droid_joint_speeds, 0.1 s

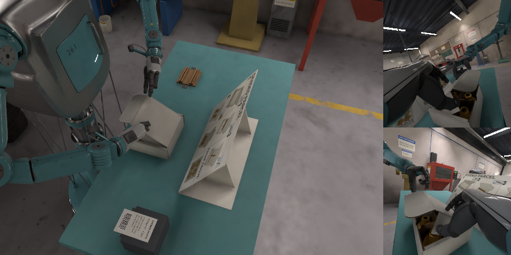R joints 9 49 -41 106 108 -29 -37, 338 -106 117, -14 67 -73, 75 55 36, 28, tips 14 18 124, 15 78 125, 7 44 68. L joints 36 56 -78 116 -42 6 110, 317 49 153, -4 -65 -76, -57 63 -52, 32, tips 16 -14 125, 15 -79 126, 6 -43 74. Torso joints 479. Base. Camera 727 -762 1057, -18 60 -78, 96 27 -1

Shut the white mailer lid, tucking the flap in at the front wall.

[-0.01, 0.00, 0.01, 0.01, 0.00, 0.00, 0.00, 0.73, -0.009, -0.007, 0.001, 0.000, 0.000, 0.000, 0.000, 0.000, 0.000, -0.91, 0.06, 0.82, 0.40, -0.24, -0.06, -0.67, 0.66, 0.000, 0.000, 0.000, 0.000, 0.000, 0.000, 0.000, 0.000, 0.000, 0.000, 0.000, 0.000, 0.00]
